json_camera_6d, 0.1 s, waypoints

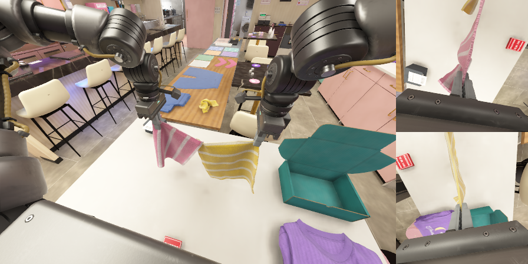R 188 30 419, 0 71 71, 28 -68 68, 3. L -150 -25 501, 1 71 71, -24 69 -69, 3. Base. Head 15 45. Camera 674, 0 -71 -71
{"right": {"position": [0.188, 0.030, 0.419], "rotation": [-0.961, -0.197, 0.195, 0.277, -0.680, 0.679], "gripper": 0.003}, "left": {"position": [-0.150, -0.025, 0.501], "rotation": [0.971, 0.165, -0.173, -0.239, 0.686, -0.687], "gripper": 0.003}, "base": [0.000, 0.000, 0.000], "head": [0.264, 0.785]}

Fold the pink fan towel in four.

{"right": {"position": [0.189, 0.030, 0.419], "rotation": [-0.961, -0.204, 0.187, 0.276, -0.680, 0.679], "gripper": 0.000}, "left": {"position": [-0.149, -0.025, 0.501], "rotation": [0.971, 0.158, -0.180, -0.239, 0.686, -0.687], "gripper": 0.000}, "base": [-0.001, 0.000, 0.000], "head": [0.267, 0.785]}
